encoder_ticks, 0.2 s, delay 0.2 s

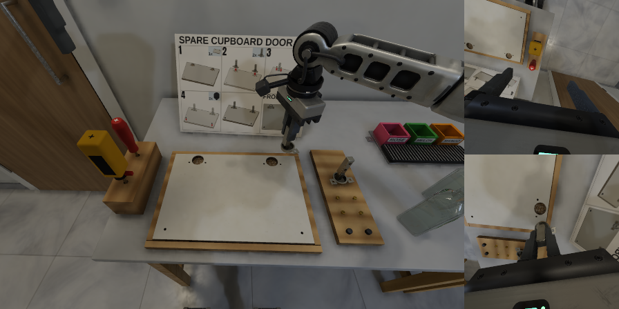R joints 81 34 -82 91 -97 94 -52, 480 -144 972, -1 0 -100, 95 31 -1, 16. L joints 129 56 -99 96 -65 110 -137, 403 288 1215, 0 0 -100, 0 100 0, 110. Torso joints 450. Base. Head 0 50. Camera 117 0 1319, 64 0 -77, 0 -100 0
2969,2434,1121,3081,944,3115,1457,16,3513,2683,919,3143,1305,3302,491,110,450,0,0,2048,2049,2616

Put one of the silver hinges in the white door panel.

2966,2275,1128,3001,919,3125,1961,1,3513,2683,919,3143,1305,3302,491,110,450,0,0,2048,2049,2616
